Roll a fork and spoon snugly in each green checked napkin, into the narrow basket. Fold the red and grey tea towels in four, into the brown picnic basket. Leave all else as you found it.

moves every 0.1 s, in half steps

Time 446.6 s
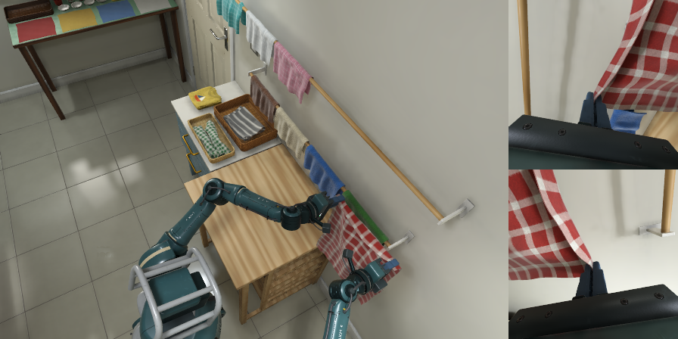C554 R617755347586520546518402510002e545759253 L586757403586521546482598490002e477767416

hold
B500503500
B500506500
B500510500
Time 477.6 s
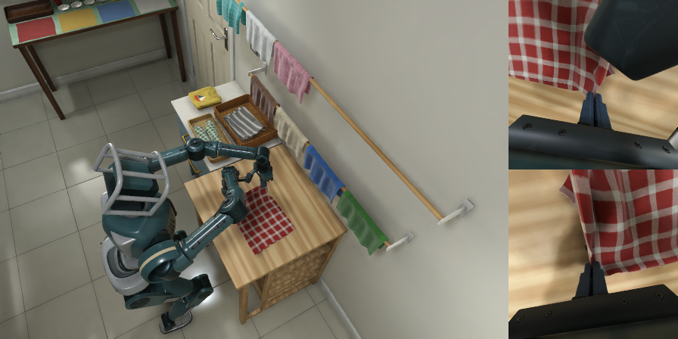C554 R487874468504600492548491413003e492784407 L525865485506599490452512587002e446809497

R498514506504504502500 L499518508502502501500
R498508504
L500502500502502501500
R498504499
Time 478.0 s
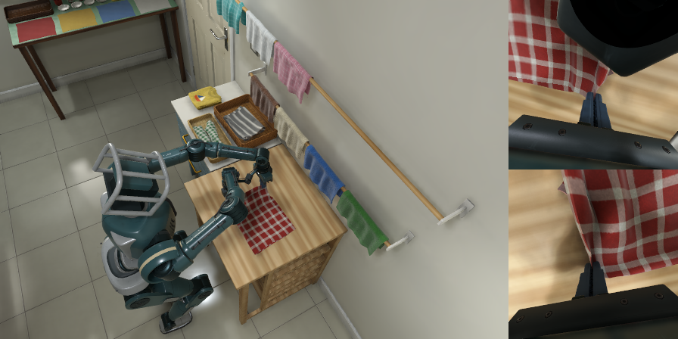C554 R487875469504600494547493412003e492785407 L524867486505599491453511588002e447810497

hold
L500500500500498500500
R498500499 L493504497501490503500
R496496498 L486506492505482504500
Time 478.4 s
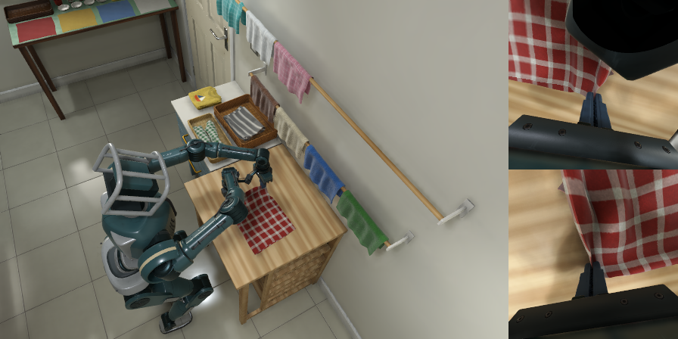C554 R487875469504600494547493412003e492785407 L524868486505600492451510586002e446810497

R496492500e497492501 L479510489505478504500
R497490501e497492501 L475512487506476502500
R498492499e498492499 L476516490504478502500
Re498494499 L481518490501482503500
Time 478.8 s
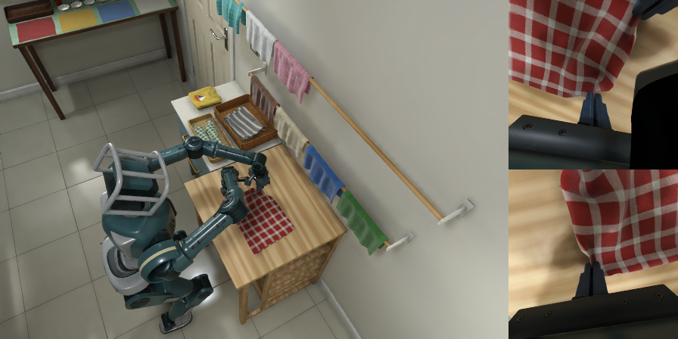C554 R486873469504600494547493412003e492784407 L519870484504600496437505578002e444810502

R498498499 L484518491501484503500
L486520492501484503500
L490518493502484501500
L493512497500486500500
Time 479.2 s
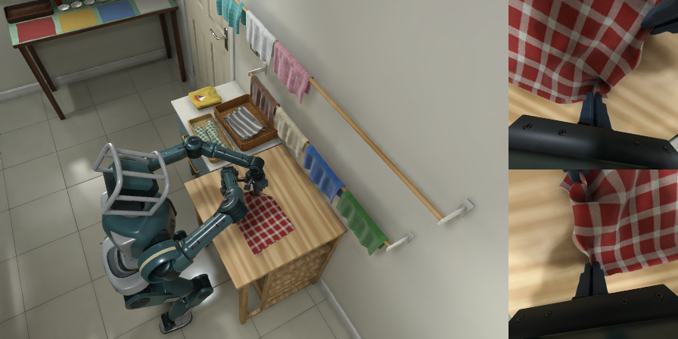C554 R486873469504600494547493412003e492783407 L516874482503600498428504570002e443812504

L496506498500492500500
hold
hold
hold
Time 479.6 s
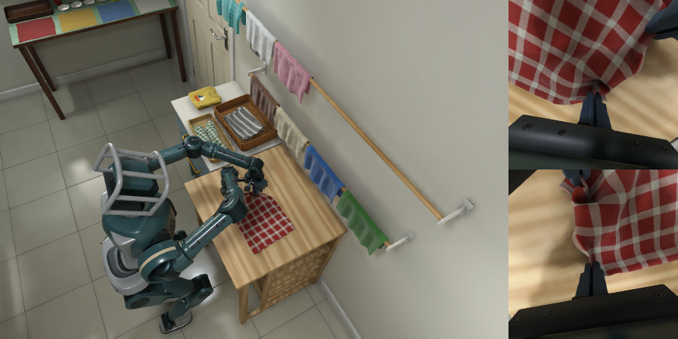C554 R486873469504600494547493412003e492783407 L516875482503600498426504567002e442813504

L499504497500498500500
L499510497501496503500
L499516497501494503500
L499516497
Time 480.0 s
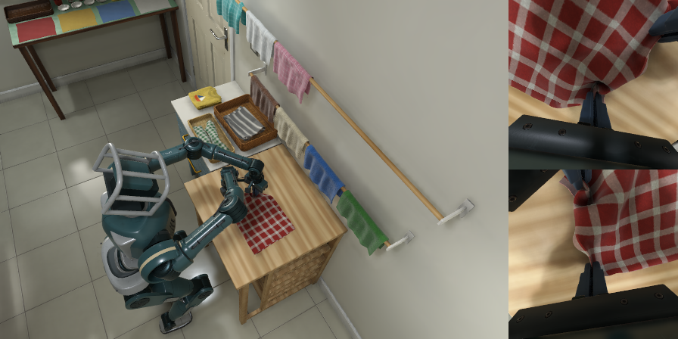C554 R486873469504600494547493412003e492783407 L515877481502600498424502565002e443813503

L499516497502498501500
L499512497
L500510500
hold
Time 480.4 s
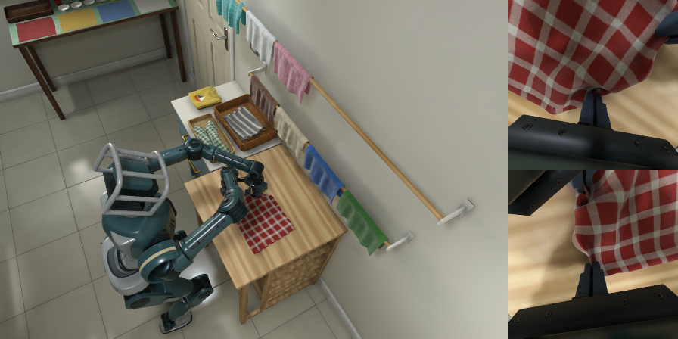C554 R486873469504600494547493412003e492783407 L515879481502600499424502565002e443815503

L502506505500504500500
L502506510500510500500
L505506515500512500500
R499502502 L507506520500512500500
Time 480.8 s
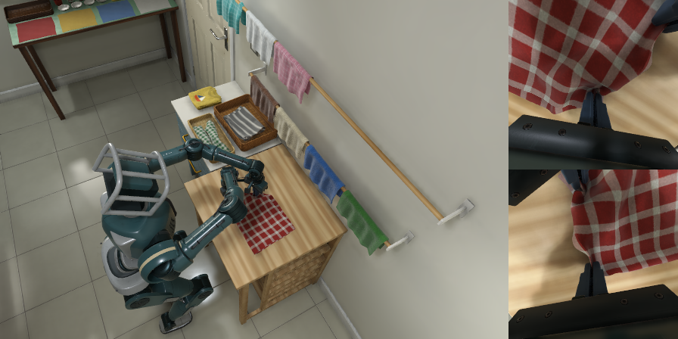C554 R486873469504600494547493412003e492783407 L516879483502600499428502569002e443815502

L508506521499512502500
R501502503 L508506521501512503500
L510506517502512501500
L511506515502514501500
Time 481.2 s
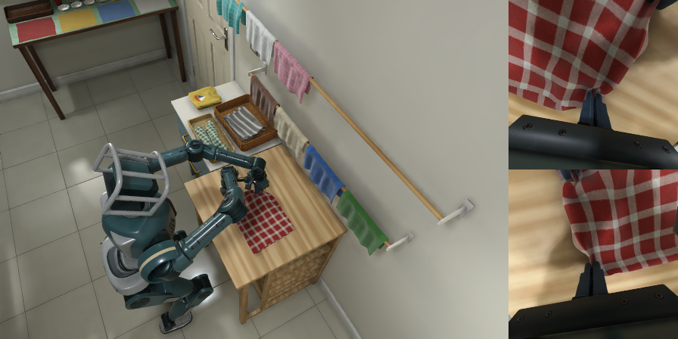C554 R486873469504600494547493412003e491784408 L518879486501600499434502576002e444815501

R502500501 L509506515500514500500
L509506515500514500500
R504502502 L510506513500512500500
L511506511502512501500
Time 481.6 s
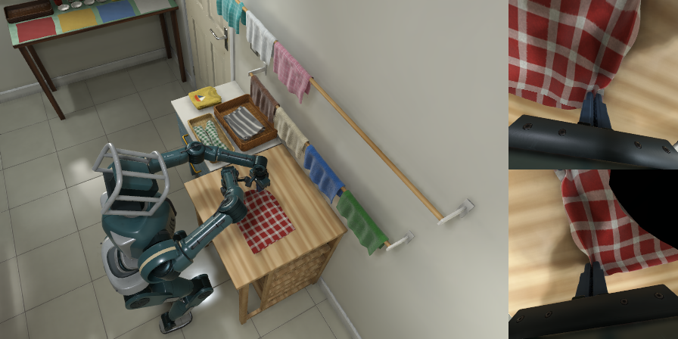C554 R486874469504600494547493412003e492784408 L520879489501600498442502581002e445815498

L513504510502512501500
R502502501 L515504511500512500500
L516506509500512500500
L514504508500512500500
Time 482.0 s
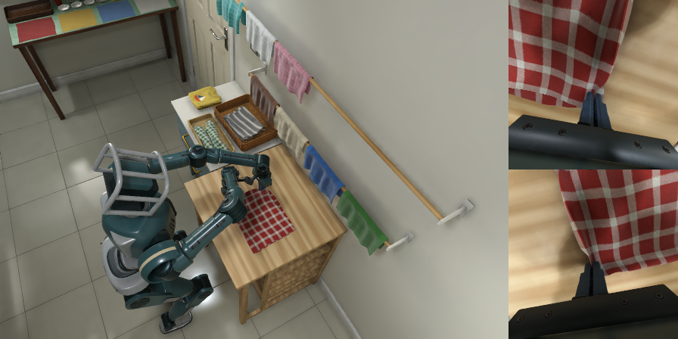C554 R487874469504600494547493412003e492784408 L523879491501600498449502586002e448815493

R502500501 L512504507502512501500
L508506506501510498500
L506504502501508498500
hold
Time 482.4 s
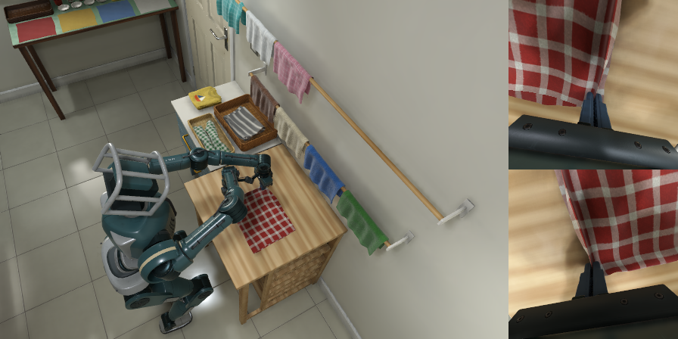C554 R487874470504600494547493412003e492784408 L525879491501600498455502589002e449815489

hold
hold
R497502501499500502510 L499502502500498500510
R497502503499500502504 L499500502498498499507
R494500504 L499496502498498499500
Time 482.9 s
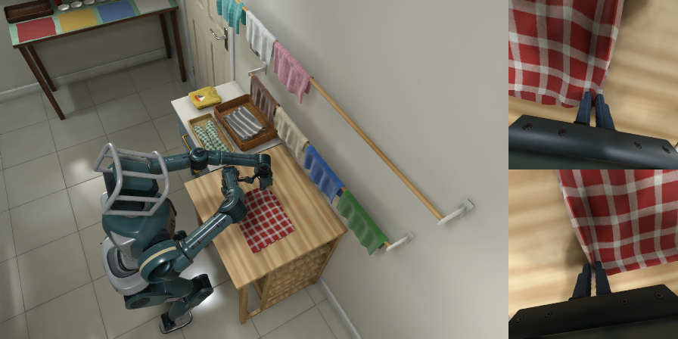C554 R486874470503600494547493412008e492785408 L524879491501600498454502589010e449815490

R496500505500500500505 L497494501498498499508
R495500507 L494494504
R496502509500500500515 L495496507498500499516
R493502512 L494498508
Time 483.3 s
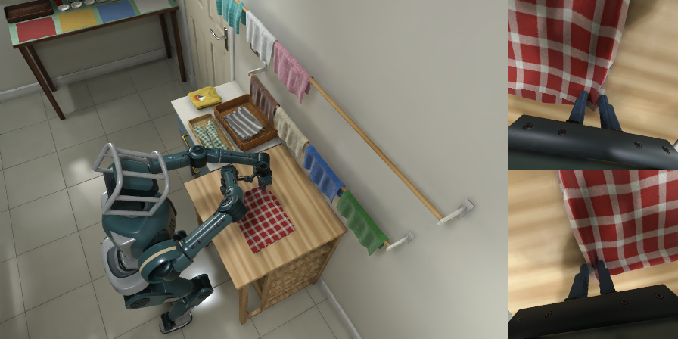C554 R485874471503600494547493412022e491785409 L524878492501600497453503588026e448815493

R493502512500500500512 L494500508498500499509
R492502514e497510507 L493500510
R495502513501500498512e499514508 L493500510498500499509
R496504509e498508506 L495500507
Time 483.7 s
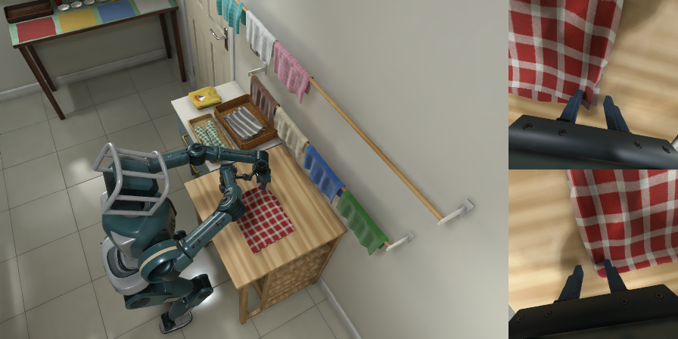C554 R484874474503600494547493412043e490787411 L522878494502600496453505588044e446815496

R498502506500500500504e496502505 L496498505498500499503
R499494502502500501500 L497492501e496490509
R500486500502500501503 L499486497500500500503
R501482498502500501500 L499482497
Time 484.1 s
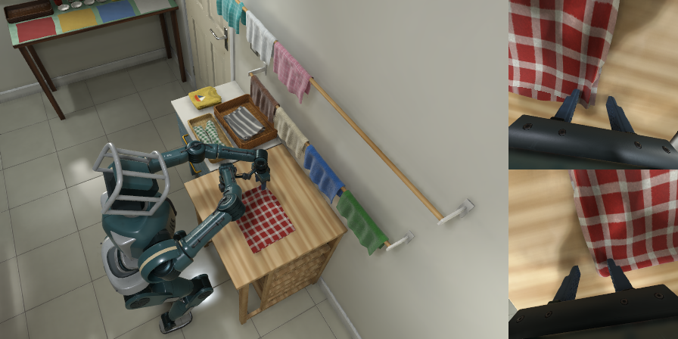C554 R483873475503600495547494412050e490787411 L522877495502600495453505588050e446813498

R502484496502500501500 L499484497
hold
hold
R500500500 L500500500
hold
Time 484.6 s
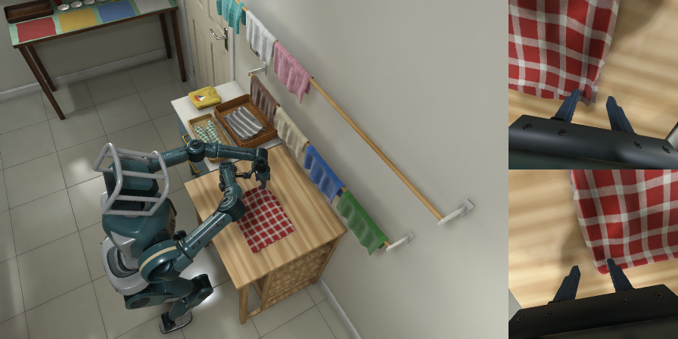C554 R484871474503600495547495412050e490785410 L522874494502600495453505588050e446812499

R501500498499500502496 L500500500500500500496
R505504493501500503500 L502504496502500501500
R509510489504500502493 L503506493504500502496
R511514485506500502500 L503510488504500502500
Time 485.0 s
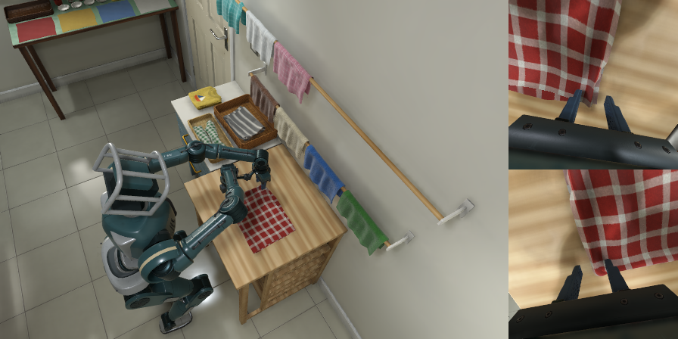C554 R485872473502600497547497412042e492786408 L522875493502600497453503588042e446813497

R511516485 L503512488504500502500
R507516490502500501500 L502514494504500502500
R502516496502500501500 L503514499
R500514500 L500514500
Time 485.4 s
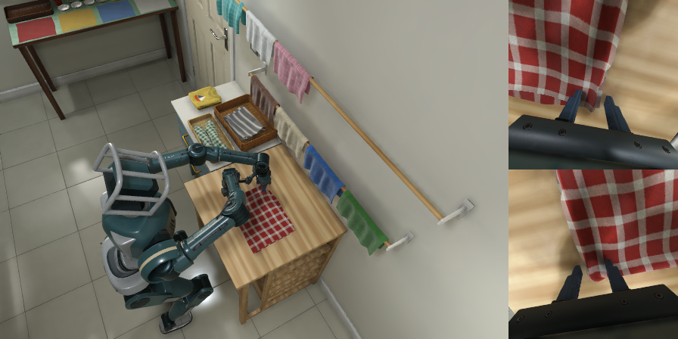C554 R486876471501600499547499412042e494787406 L522878492501600499453501588042e447814495

R500512500 L500512500
R500510500 L500510500
R499508502 L500506500502500501500
L500504500
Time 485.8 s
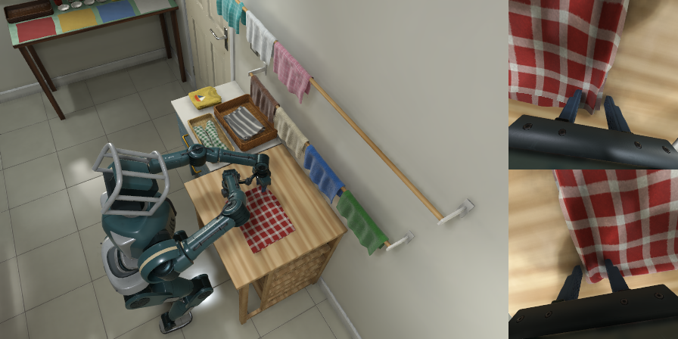C554 R486877471501600499547499412042e494788406 L522879492501600500453501588042e447815494

hold
R500502500
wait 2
R500502500498500499500 L500506500496500498500
R500502500494500498500 L500504500493500497500
